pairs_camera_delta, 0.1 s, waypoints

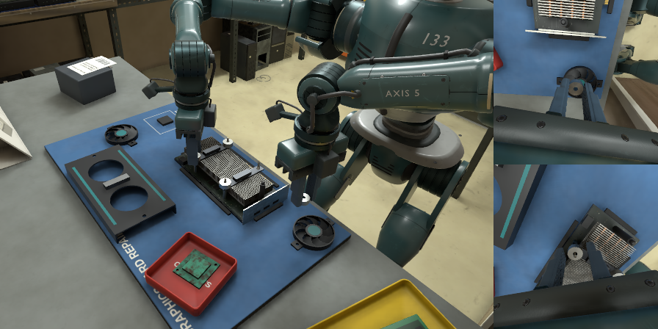R -110 -24 779, -5 77 63, 4 -63 78, 34. L 101 55 653, -4 78 63, 85 -30 43, 21. Base. Camera 544, 5 -78 -63

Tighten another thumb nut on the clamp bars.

R: position x=+0 y=-3 z=-4 rotation rx=+1.5 ry=-23.9 rz=-19.3 | L: position x=+0 y=+0 z=+0 rotation rx=+0.0 ry=+0.4 rz=+0.3 grip=-21 | base forward=+0 left=+0 turn_left=+0.0
